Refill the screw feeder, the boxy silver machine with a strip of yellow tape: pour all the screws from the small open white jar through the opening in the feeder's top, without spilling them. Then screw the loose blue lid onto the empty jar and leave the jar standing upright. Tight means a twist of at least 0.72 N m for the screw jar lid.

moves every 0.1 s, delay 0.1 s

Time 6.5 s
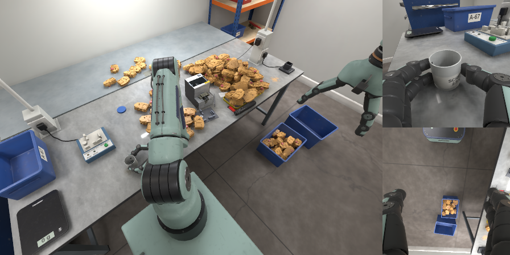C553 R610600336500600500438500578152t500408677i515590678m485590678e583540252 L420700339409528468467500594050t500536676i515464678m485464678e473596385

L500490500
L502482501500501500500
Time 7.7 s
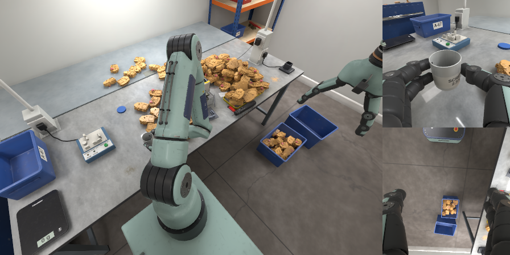C553 R610600336500600500438500578152t500408677i515590678m485590678e583540252 L448679364406533505506501600050t500536676i515464678m485464678e494570374

L538487533501516499500
L538488532500516499500
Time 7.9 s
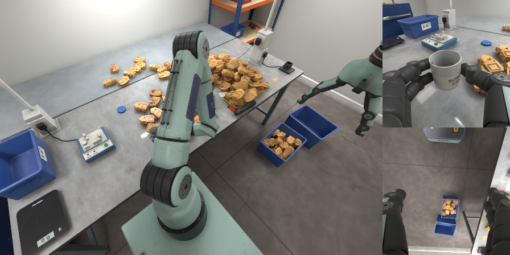C553 R610600336500600500438500578152t500408677i515590678m485590678e583540252 L457676371408534517518500598050t500536676i515464678m485464678e500566370

L537488532500516500500e518490488
L536488532501516500500
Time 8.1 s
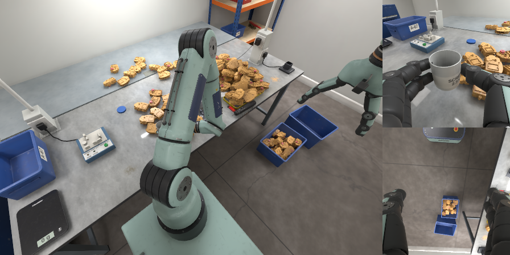C553 R610600336500600500438500578152t500408677i515590678m485590678e583540252 L465673379410535527529501596050t500536676i515464678m485464678e504564368

L537488533501516500500
L537488532501516501500
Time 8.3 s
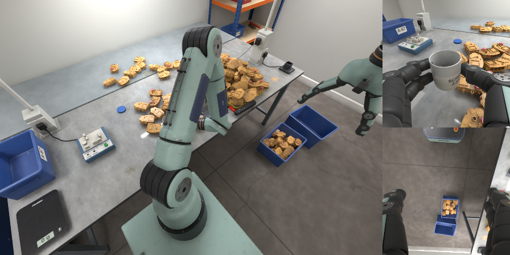C553 R610600336500600500438500578152t500408677i515590678m485590678e583540252 L473671386414535538540500592050t500536676i515464678m485464678e507561365

L537488532501516501500e514493490
L536488532501516501500e511493491
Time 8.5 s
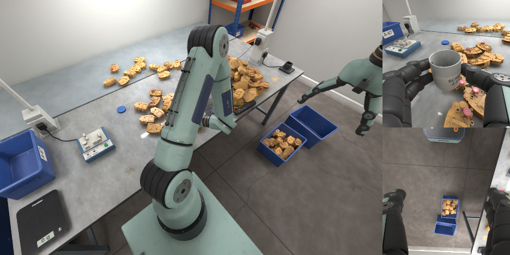C553 R610600336500600500438500578152t500408677i515590678m485590678e583540252 L481668393419534548551500586050t500536676i515464678m485464678e510560363

L536488533501516501500e511493490
L537488532502516501500e510494490
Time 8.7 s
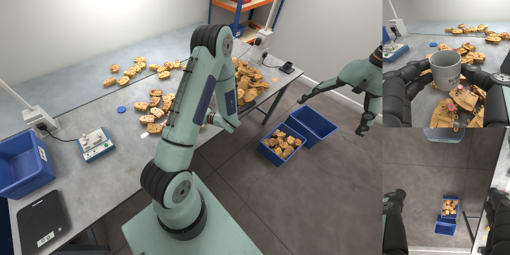C553 R610600336500600500438500578152t500408677i515590678m485590678e583540252 L489666401425533557560500580050t500536676i515464678m485464678e513558360

L537488532502516501500e509495491
L536488532502516502500e508496493
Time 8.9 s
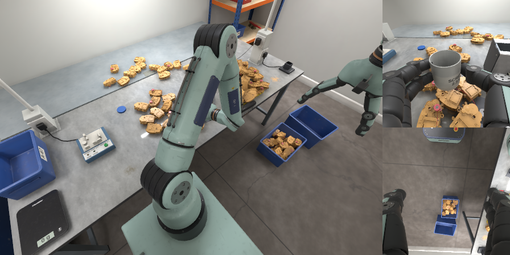C553 R610600336500600500438500578152t500408677i515590678m485590678e583540252 L497663408431532565569499572050t500536676i515464678m485464678e515557359

L535488532502516502500
L531490528502514502500
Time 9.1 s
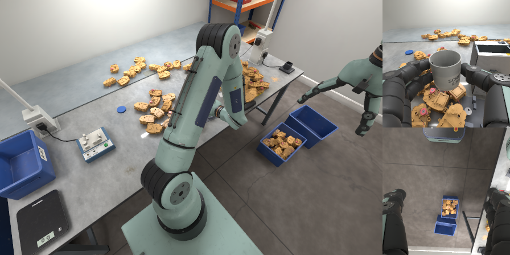C553 R610600336500600500438500578152t500408677i515590678m485590678e583540252 L505660415439530573577500564050t500536676i515464678m485464678e516557357

L526492523502512501500
L519495516501509501500
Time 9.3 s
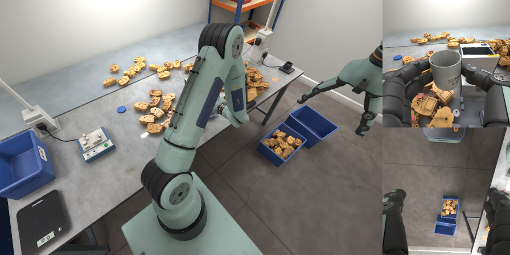C553 R610600336500600500438500578152t500408677i515590678m485590678e583540252 L511658420445528579582500557050t500536676i515464678m485464678e517556356

L512496511501506501500
L506498505
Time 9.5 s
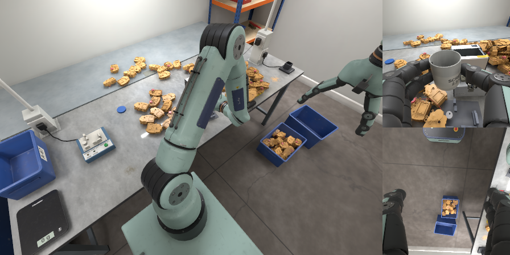C553 R610600336500600500438500578152t500408677i515590678m485590678e583540252 L514658423449527581585500553050t500536676i515464678m485464678e518556356

L501499501
hold
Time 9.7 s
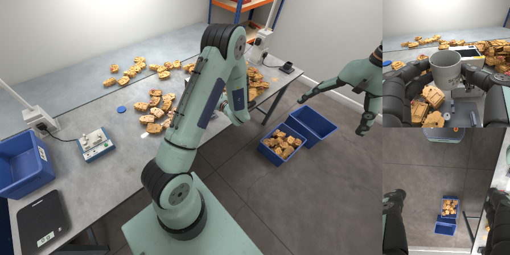C553 R610600336500600500438500578152t500408677i515590678m485590678e583540252 L515657423449527582585500553050t500536676i515464678m485464678e518556356

hold
L498500504499501501500
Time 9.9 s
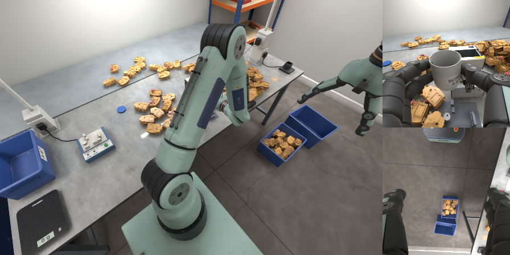C553 R610600336500600500438500578152t500408677i515590678m485590678e583540252 L514657423449527582585500553050t500536676i515464678m485464678e518556356

L496500509497502504500e493500504
L493499516495503507500
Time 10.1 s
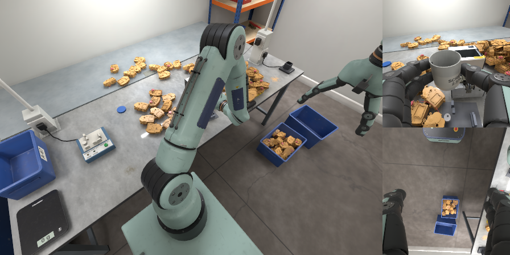C553 R610600336500600500438500578152t500408677i515590678m485590678e583540252 L514657425450527582586503552050t500536676i515464678m485464678e517556356

L491499521493503510500
L488499527491504513500
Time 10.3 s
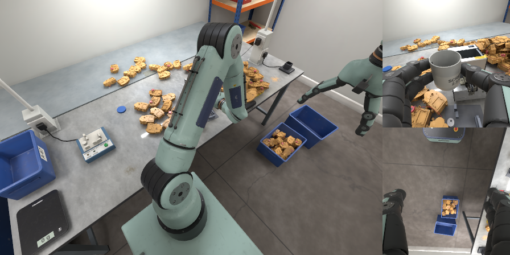C553 R610600336500600500438500578152t500408677i515590678m485590678e583540252 L512657430449528582586512549050t500536676i515464678m485464678e516556357

L486498531490505515500
L485498533490506515500
